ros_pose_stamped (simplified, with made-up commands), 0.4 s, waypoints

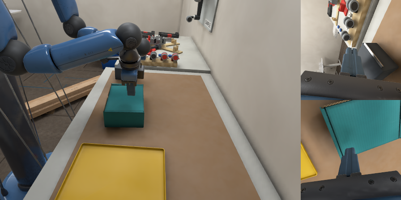R 461 -76 160, 0 26 -97, 0 97 26, 0. L 460 343 173, -11 90 -42, 6 -42 -91, 0. Base. Camera 530 -688 512, 1 85 -53, 100 3 5
right_pose: {position: {x: 0.4611, y: -0.0761, z: 0.1604}, orientation: {x: -0.001, y: 0.992, z: 0.130, w: 0.000}}
right_gripper: {position: 0.0000}
left_pose: {position: {x: 0.4598, y: 0.3430, z: 0.1726}, orientation: {x: -0.842, y: -0.057, z: 0.031, w: 0.535}}
left_gripper: {position: 0.0003}
base: {forward: 0.0000, left: 0.0000, turn_left: 0.000}

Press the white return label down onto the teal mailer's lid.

right_pose: {position: {x: 0.4609, y: -0.0760, z: 0.1603}, orientation: {x: -0.002, y: 0.991, z: 0.133, w: 0.006}}
right_gripper: {position: 0.0003}
left_pose: {position: {x: 0.4507, y: 0.3126, z: 0.1675}, orientation: {x: -0.876, y: -0.227, z: -0.093, w: 0.416}}
left_gripper: {position: 0.0000}
base: {forward: 0.0000, left: 0.0001, turn_left: 0.000}
